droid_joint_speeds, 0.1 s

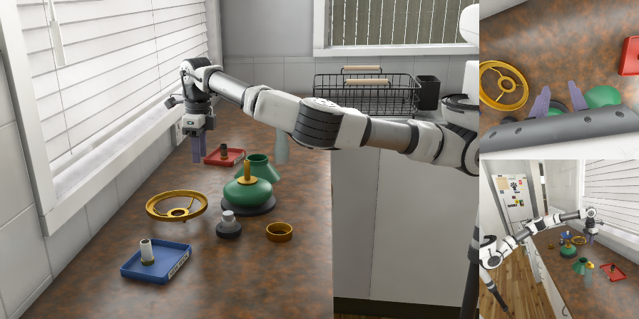R joints -25 104 85 63 81 98 146, 876 -81 100, 5 -1 -100, -9 -100 1, 36. Torso joints 581. Base. Camera 573 1006 513, 16 -92 -36, -99 -16 -4

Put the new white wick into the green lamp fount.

[-0.39, -0.01, -0.01, 0.05, 0.03, -0.04, -0.01, 0.68, 0.000, 0.000, 0.000, 0.00]
